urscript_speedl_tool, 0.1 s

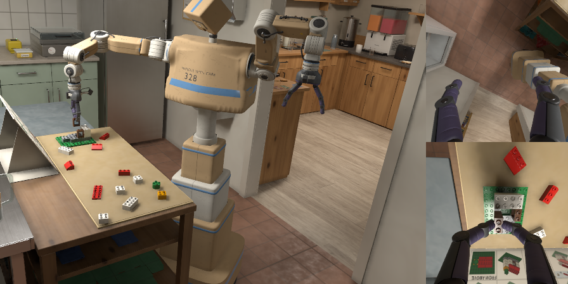R -605 713 1866, 2 100 -3, 55 -3 -83, 9, tips 0 -10 145, 0 15 145. L 391 448 1500, 0 100 0, -93 0 36, 126, tips 0 75 146, 0 -74 147. Base. Camera 831, 3 38 92, 100 -9 0

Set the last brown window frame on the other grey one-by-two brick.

speedl(in_tool([0.009, -0.004, 0.076, 0.00, 0.00, 0.00]), a=5) # right
rq_move(255) # right
set_thumb([0.000, 0.000, 0.000]) # right
set_index([0.000, 0.000, 0.000]) # right
speedl(in_tool([0.000, 0.000, 0.000, 0.00, 0.00, 0.00]), a=5) # left
rq_move(0) # left
set_thumb([0.000, 0.000, 0.000]) # left
set_index([0.000, 0.000, 0.000]) # left
set_base([0.000, 0.000, 0.00])
